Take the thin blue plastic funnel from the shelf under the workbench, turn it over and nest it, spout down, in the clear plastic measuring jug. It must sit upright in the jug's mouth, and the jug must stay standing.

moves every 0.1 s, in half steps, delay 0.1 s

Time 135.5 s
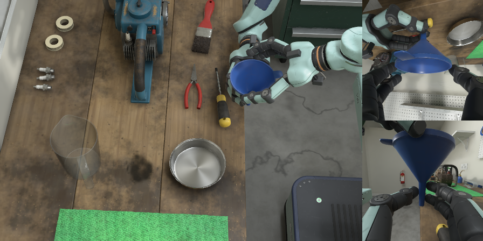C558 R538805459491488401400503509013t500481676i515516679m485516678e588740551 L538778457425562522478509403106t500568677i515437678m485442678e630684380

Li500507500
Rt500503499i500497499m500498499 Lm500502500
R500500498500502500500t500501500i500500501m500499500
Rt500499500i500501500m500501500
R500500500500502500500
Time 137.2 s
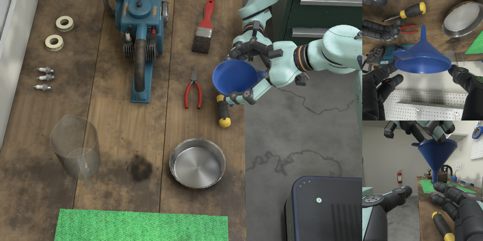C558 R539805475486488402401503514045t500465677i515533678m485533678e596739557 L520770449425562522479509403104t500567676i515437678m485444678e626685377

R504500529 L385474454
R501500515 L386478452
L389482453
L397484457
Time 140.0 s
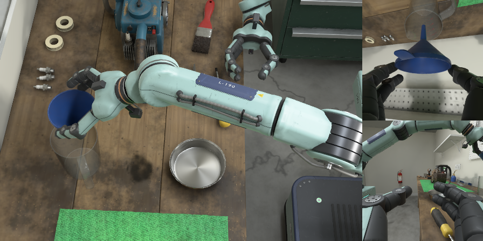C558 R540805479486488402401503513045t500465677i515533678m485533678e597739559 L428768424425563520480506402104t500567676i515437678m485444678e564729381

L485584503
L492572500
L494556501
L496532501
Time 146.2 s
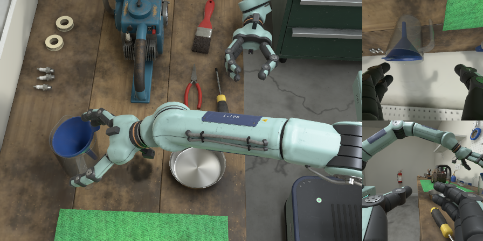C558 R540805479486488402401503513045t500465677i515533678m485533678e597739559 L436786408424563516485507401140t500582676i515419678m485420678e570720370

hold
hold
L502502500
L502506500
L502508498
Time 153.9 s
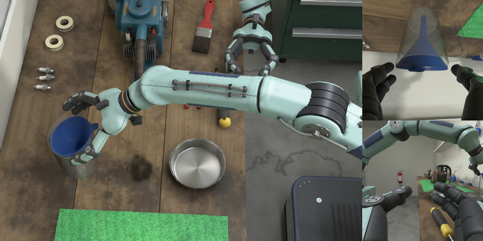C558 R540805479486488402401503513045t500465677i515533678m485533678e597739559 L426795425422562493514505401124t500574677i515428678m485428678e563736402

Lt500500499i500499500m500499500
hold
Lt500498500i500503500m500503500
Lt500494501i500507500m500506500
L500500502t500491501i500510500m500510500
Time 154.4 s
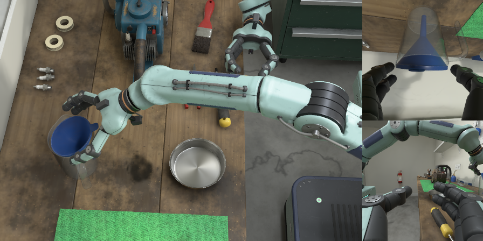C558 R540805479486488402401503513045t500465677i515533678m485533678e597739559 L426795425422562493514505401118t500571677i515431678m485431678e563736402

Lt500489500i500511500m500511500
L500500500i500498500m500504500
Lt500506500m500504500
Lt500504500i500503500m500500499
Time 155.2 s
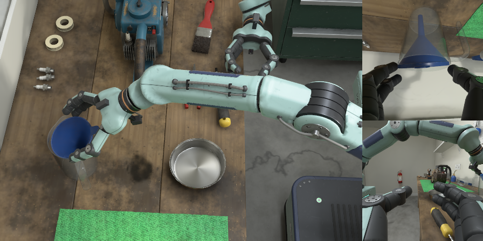C558 R540805479486488402401503513045t500465677i515533678m485533678e597739559 L426795425422562493514505401103t500565677i515438678m485442678e563736402

Lt500497500i500505500m500503500
Lt500497500i500505500m500503500
Lt500496500i500505500m500503500
Lt500496500i500505500m500503500
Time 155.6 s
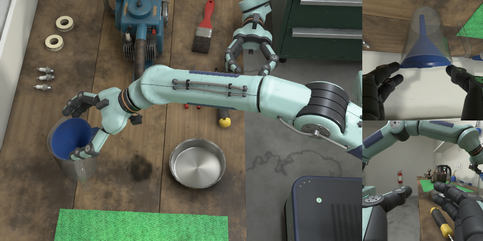C558 R540805479486488402401503513045t500465677i515533678m485533678e597739559 L426795425422562493514505401096t500562677i515442678m485445678e563736402

Lt500498500i500499500m500496500
Lt500498500
hold
hold
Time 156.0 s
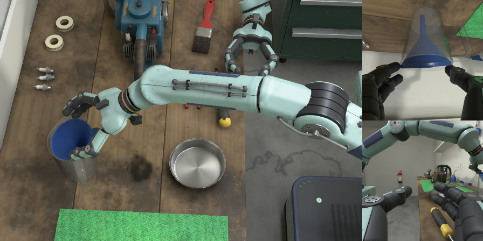C558 R540805479486488402401503513045t500465677i515533678m485533678e597739559 L426795425422562493514505401096t500560677i515441678m485442678e563736402

hold
hold
hold
L500496500t500499499
L500494502
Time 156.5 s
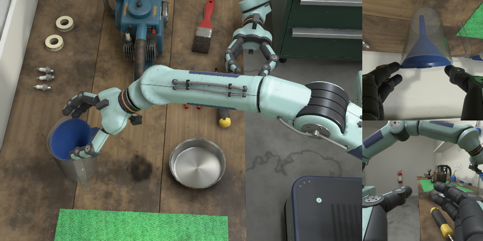C558 R540805479486488402401503513045t500465677i515533678m485533678e597739559 L426795425422562493514505401096t500560677i515441678m485442678e563736402

L500488502
L501486504
L503480503t500501501
L508476502
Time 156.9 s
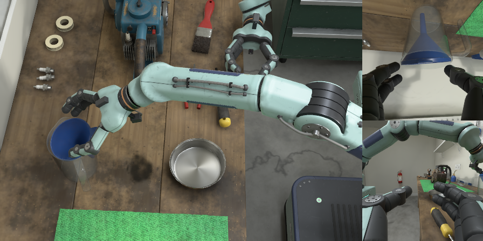C558 R540805479486488402401503513045t500465677i515533678m485533678e597739559 L427792425422562493514505401095t500559676i515441678m485442678e564735402

L516470500
L525470499
L519478498
hold
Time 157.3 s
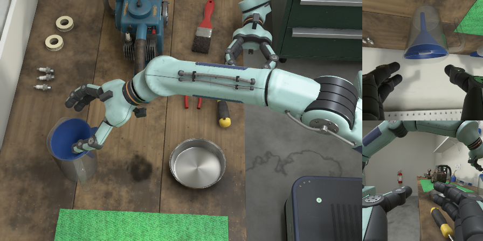C558 R540805479486488402401503513045t500465677i515533678m485533678e597739559 L430786425422562493513505401096t500560677i515441678m485442678e567729401

hold
hold
hold
L514496501494504501500t500497500i500504500m500504500
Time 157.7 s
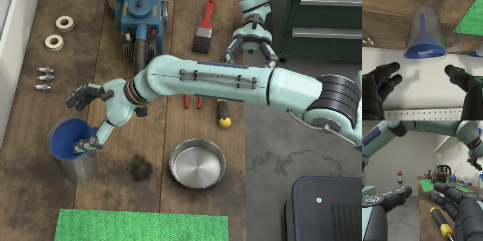C558 R540805479486488402401503513045t500465677i515533678m485533678e597739559 L430786425422562493514505401096t500560677i515441678m485442678e567729401

L528494502485508501500t500493500i500507500m500507500
L548488506473512502500t500490500i500510500m500510500
L560486507465516502500t500490500i500511500m500511500
L564490508454522502500t500492500i500512500m500512500
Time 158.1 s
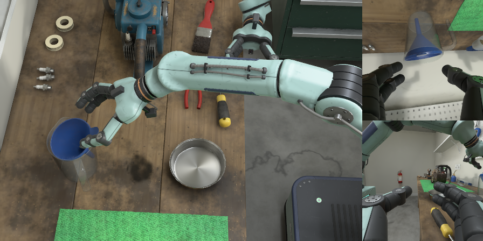C558 R540805479486488402401503513045t500465677i515533678m485533678e597739559 L439784426420560489505489401078t500551677i515450678m485451678e575721404

L558496505448526503500t500491500i500512500m500512500
L546504504446526505500t500490500i500512500m500512500
L534508503444526504500t500489500i500512500m500512500
L524512501444526504500t500489500i500512500m500512500
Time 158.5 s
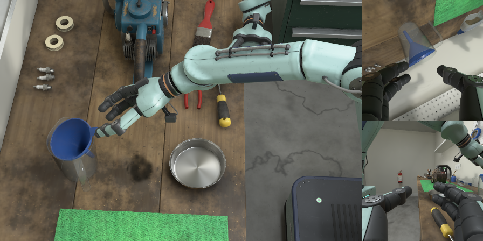C558 R540805479486488402401503513045t500465677i515533678m485533678e597739559 L449784427416552483488452413053t500540677i515464678m485465678e585714414

L518514500444528504500t500489500i500512500m500512500
L515516499444528504500t500488500i500511500m500510500
L512516501444526504500t500494500i500505500m500505500
L508514500448524505500t500494500i500504500m500503500
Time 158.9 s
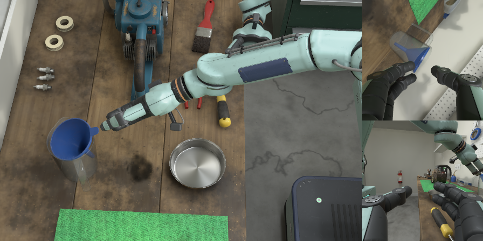C558 R540805479486488402401503513045t500465677i515533678m485533678e597739559 L452787427411543482474422443028t500527677i515477678m485477678e591717426

L502512500452522504500t500497499m500502500
L498512500456522503500t500494498i500504499m500504499
L496510499460520504500t500499500i500501500m500501500
L496510499465518502500t500497499i500502499m500502499
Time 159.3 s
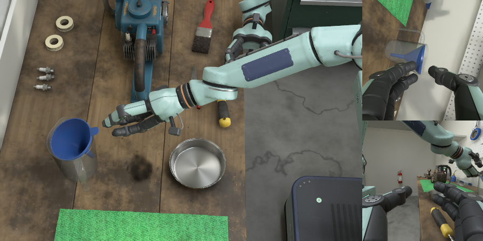C558 R540805479486488402401503513045t500465677i515533678m485533678e597739559 L452789427408535483469408475021t500522676i515479678m485479678e593721433

L496508501471514504500t500501501i500499501m500499501
L496506499483508502500m500499500
hold
L500498500
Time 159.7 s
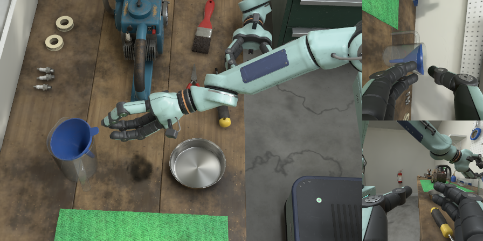C558 R540805479486488402401503513045t500465677i515533678m485533678e597739559 L451791427406532485470405490022t500523677i515478678m485479678e592723433

hold
hold
L490504498t500496500i500504499m500503500
L479508495t500498499i500502499m500501500
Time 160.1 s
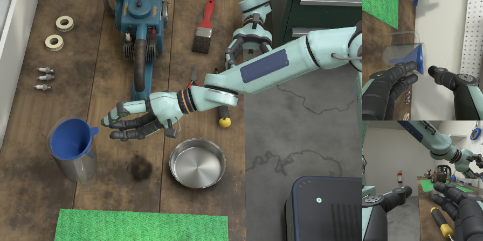C558 R540805479486488402401503513045t500465677i515533678m485533678e597739559 L450790427406532485470405490022t500523677i515479678m485479678e592723433

L470512496t500495498i500505498m500503499
L468510495t500498500i500502500m500502500
L474508496500502500500t500499500i500500501m500501500
L480506498t500498500i500501500m500502500
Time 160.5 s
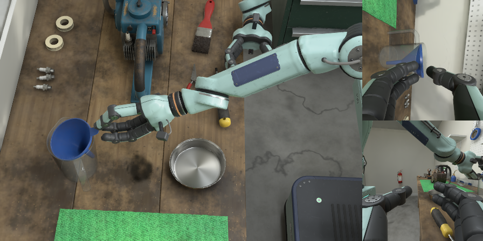C558 R540805479486488402401503513045t500465677i515533678m485533678e597739559 L444793426406532485469405490015t500519676i515482678m485481678e587727433

L484504499t500500501i500501500m500501500
L488504499t500499500
L492502498t500501501
hold
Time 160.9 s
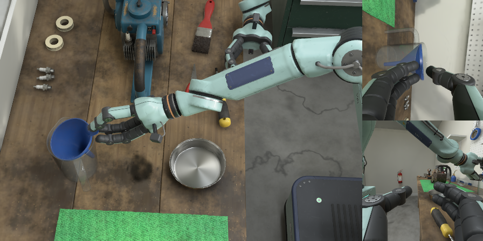C558 R540805479486488402401503513045t500465677i515533678m485533678e597739559 L442794426406532486469405490014t500519676i515483678m485482677e585729432

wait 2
Lt500497500i500502501m500502501
Lt500497499i500501500m500501500
L502498500t500494498i500503499m500503499
Lt500499500i500501500m500502500
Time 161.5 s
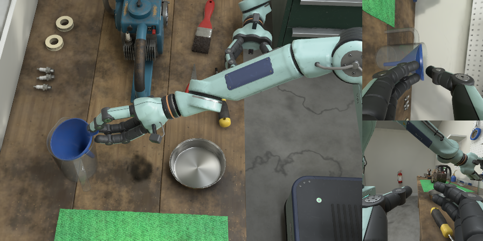C558 R540805479486488402401503513045t500465677i515533678m485533678e597739559 L442794426406532486469405490011t500517676i515484678m485483678e585729432

Lt500498500i500502500m500501500
Lt500502501i500500501m500499501
Lm500501500
hold
Lm500501500
Lt500497500i500503500m500503500
hold
Lt500497500i500503500
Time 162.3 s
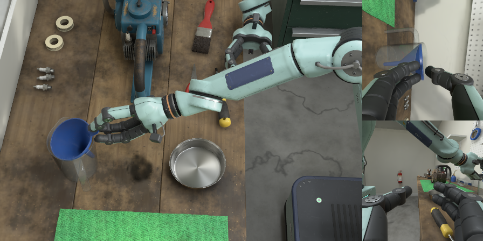C558 R540805479486488402401503513045t500465677i515533678m485533678e597739559 L442793426406532486469405490007t500515677i515486679m485486678e585729432

Lt500497500i500503499m500503500
Lt500498500
Li500502500
hold
Lt500499500
hold
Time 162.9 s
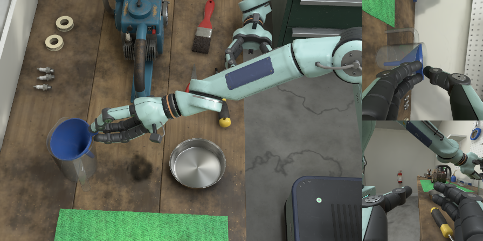C558 R540805479486488402401503513045t500465677i515533678m485533678e597739559 L442793426406532486469405490000t500512677i515489678m485489678e585729432

Lt500498500
hold
Lt500498499
hold
Li500500499
Lt500499499
